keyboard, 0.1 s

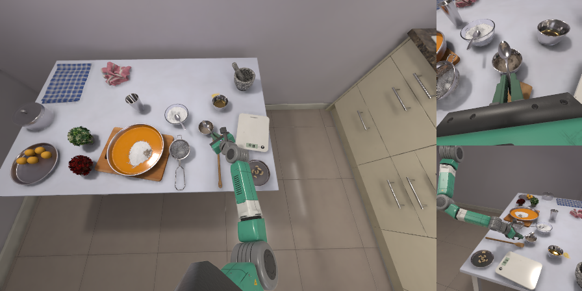R -22 704 331, -45 58 68, 81 -6 59, 8. Camera 769, 0 93 36, 100 0 0

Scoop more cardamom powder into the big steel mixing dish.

> a3 r5 s1 k1 q1 l1 x3
